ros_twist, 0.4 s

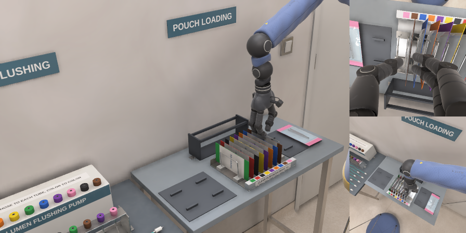R 568 -291 142, -3 -10 -99, 24 97 -10, 18, tips 0 -21 177, 15 19 178, -15 19 178. Base. Camera 21 936 859, 57 -69 -44, -79 -61 -6

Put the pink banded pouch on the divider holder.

twist: {linear: {x: -0.021, y: -0.104, z: 0.023}, angular: {x: 0.07, y: 0.05, z: 0.65}}
gripper: {position: 0.093}
thumb: {thumb_x: 0.000, thumb_y: -0.073, thumb_z: -0.002}
index: {index_x: 0.000, index_y: 0.071, index_z: 0.000}
middle: {middle_x: 0.000, middle_y: 0.071, middle_z: 0.000}
cmd_vel: {linear: {x: 0.000, y: 0.000}, angular: {z: 0.000}}
